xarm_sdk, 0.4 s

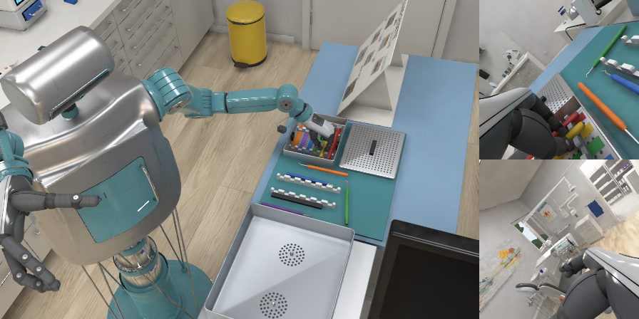R 509 -152 706, 83 55 -10, 54 -84 -11, 96, tips 15 -12 123, 21 106 124, 4 106 125. L 212 655 38, 5 9 -99, -85 -52 -9, 0, tips 16 -35 125, 16 -55 126, 7 -45 62. Base. Camera 947 -158 1233, -55 36 -75, 63 77 -9
right.set_servo_cartesian([509.4, -151.9, 705.6, -134.5, -81.4, -12.5])
right.set_gripper_position(850)
right.move_thumb(15.0, -12.0, 123.1)
right.move_index(21.2, 105.6, 124.3)
right.move_middle(4.0, 106.3, 125.3)
left.set_servo_cartesian([212.4, 655.3, 37.5, -174.6, 2.9, -58.0])
left.set_gripper_position(0)
left.move_thumb(15.7, -35.0, 125.1)
left.move_index(16.1, -54.7, 125.8)
left.move_middle(6.6, -45.0, 62.3)
base.move(0.0, 0.0, 0.0)

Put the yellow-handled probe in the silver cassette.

right.set_servo_cartesian([509.5, -151.8, 705.6, -134.5, -81.4, -12.5])
left.set_servo_cartesian([212.6, 655.4, 37.0, -174.6, 3.0, -58.0])
left.set_gripper_position(27)
left.move_thumb(15.6, -32.1, 125.3)
left.move_index(15.5, -57.7, 126.1)
left.move_middle(6.6, -44.9, 62.2)
base.move(-0.2, 0.1, 0.0)
